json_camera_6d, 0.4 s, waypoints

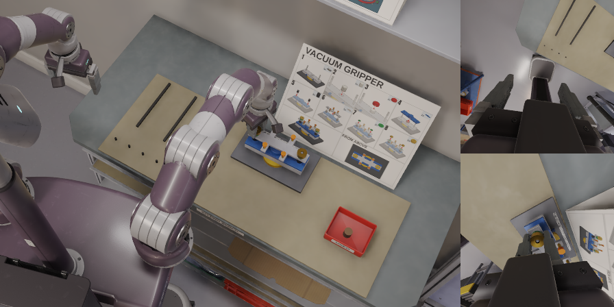R 77 -71 1751, -3 47 88, 73 -59 34, 27. L -385 -177 1503, -2 46 89, 97 23 -9, 94. Base. Camera 1627, 3 -47 -88
{"right": {"position": [0.077, -0.071, 1.751], "rotation": [-0.679, -0.657, 0.327, 0.733, -0.588, 0.341], "gripper": 0.027}, "left": {"position": [-0.385, -0.177, 1.503], "rotation": [0.248, -0.855, 0.455, 0.969, 0.231, -0.094], "gripper": 0.094}, "base": [0.000, 0.000, 0.000]}

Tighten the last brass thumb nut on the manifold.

{"right": {"position": [0.077, -0.071, 1.751], "rotation": [0.191, -0.865, 0.464, 0.981, 0.183, -0.062], "gripper": 0.021}, "left": {"position": [-0.385, -0.177, 1.503], "rotation": [0.248, -0.855, 0.455, 0.969, 0.230, -0.094], "gripper": 0.094}, "base": [0.000, 0.000, 0.000]}
